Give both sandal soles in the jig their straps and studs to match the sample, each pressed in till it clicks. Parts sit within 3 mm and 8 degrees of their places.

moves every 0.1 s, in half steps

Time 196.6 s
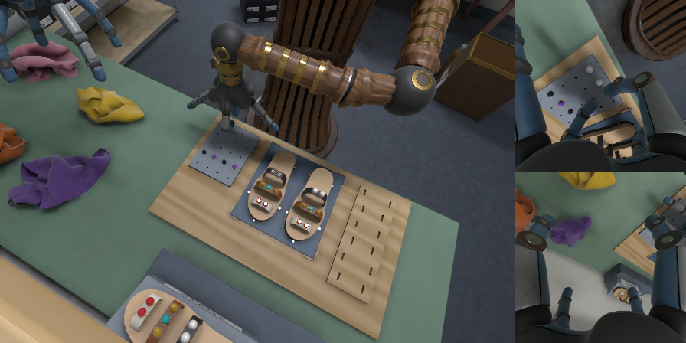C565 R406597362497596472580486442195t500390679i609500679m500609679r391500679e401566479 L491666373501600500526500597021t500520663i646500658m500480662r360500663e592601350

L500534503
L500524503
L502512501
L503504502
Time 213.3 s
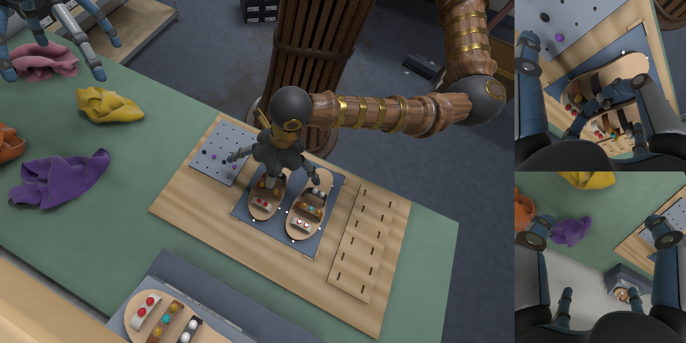C565 R406597362497596472580486442195t500390679i609500679m500609679r391500679e401566479 L522661326500600500526500597014t500517663i630500670m500482662r371500670e625598342

L503452502t500502500i503500498r497500498e497470495
L503436502t500503500i509500493m500498500r490500494
L503426505t500509500i512500491m500492500r488500492
L506428512t500511500i511500491m500489500r489500491
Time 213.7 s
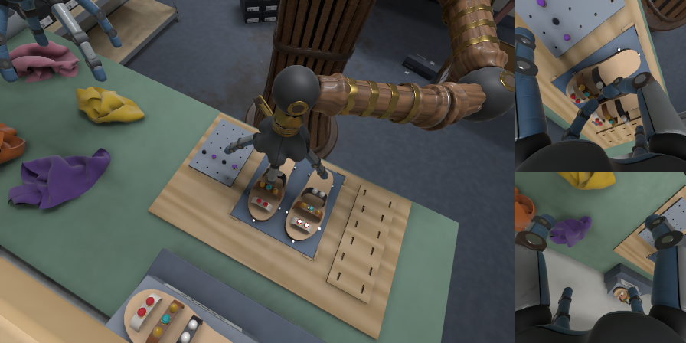C565 R406597362497596472580486442195t500390679i609500679m500609679r391500679e401566479 L522648326500600500526500596021t500521662i637500665m500480662r362500665e625591341

L514430524i508500494r493500494e505454494
L521436537t500505501i505500496m500494501r495500495e516432492
L524454540r496500497e517450495
L524476540e514482498
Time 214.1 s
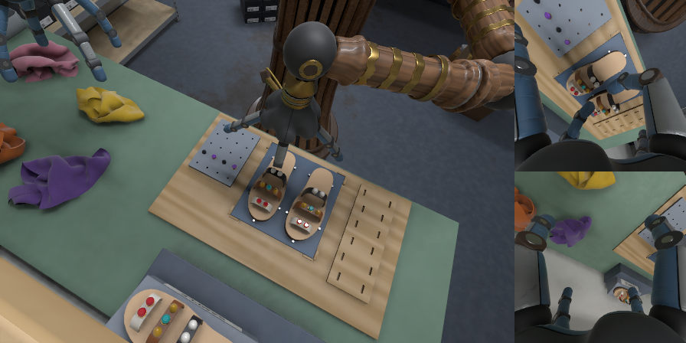C565 R406597362497596472580486442195t500390679i609500679m500609679r391500679e401566479 L525635333500600499526501597039t500530663i645500659m500471663r355500658e629580339

L518492529i501500499
L510498513i502500498
L503500505
hold
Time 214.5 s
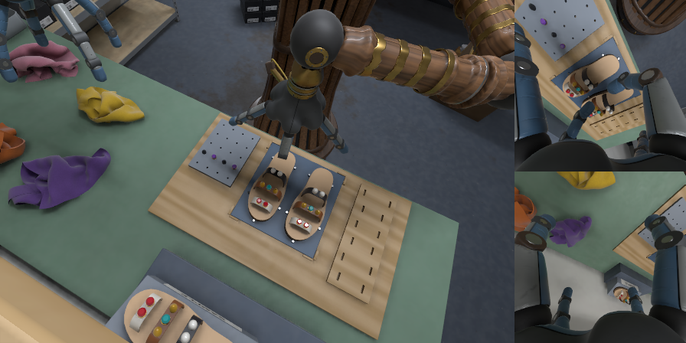C565 R406597362497596472580486442195t500390679i609500679m500609679r391500679e401566479 L527634337500600500526500597040t500530663i644500660m500470663r354500657e631580339

L503498502i503500497
hold
hold
hold
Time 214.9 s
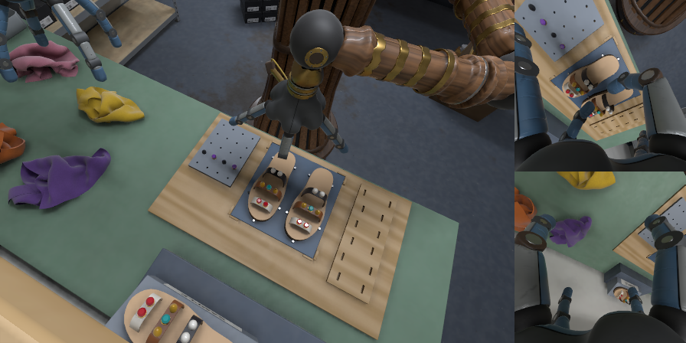C565 R406597362497596472580486442195t500390679i609500679m500609679r391500679e401566479 L527634337500600500526500597040t500530663i644500660m500470663r354500657e631580339

hold
hold
hold
hold
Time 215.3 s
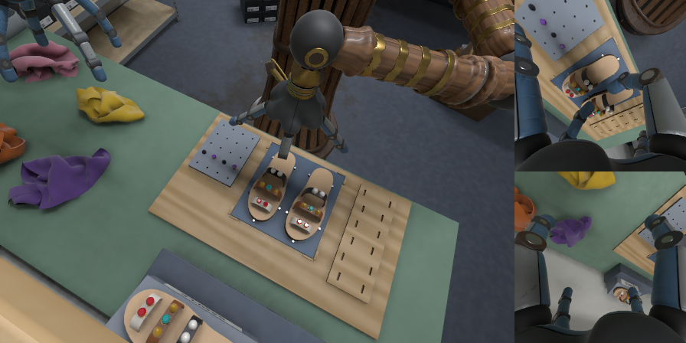C565 R406597362497596472580486442195t500390679i609500679m500609679r391500679e401566479 L527634337500600500526500597040t500530663i644500660m500470663r354500657e631580339

done
